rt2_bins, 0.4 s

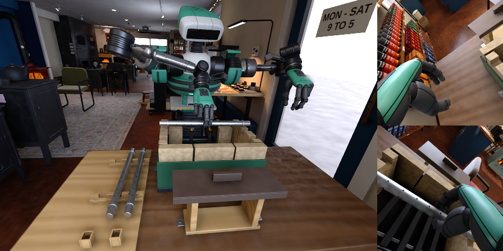R 432 -5 201, 0 1 -100, 100 0 0, 16, tips 15 32 123, 24 64 125, 6 64 125, -10 42 56, -22 42 51. L 456 325 286, 0 -1 -100, -100 -4 0, 38, tips 15 -20 124, 24 -73 125, 7 -73 125, -10 -40 66, -22 -39 60. Base. Camera 1072 -157 455, -92 12 -38, 11 99 4

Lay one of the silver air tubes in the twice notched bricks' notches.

0 128 131 108 130 128 128 251 128 128 128 128 128 128 128 128 128 128 128 128 128 128 128 128 128 128 128 128 128 154 128 128 128 128 128 128 128 128 128 128 128 128 128 128 128 128 128 128
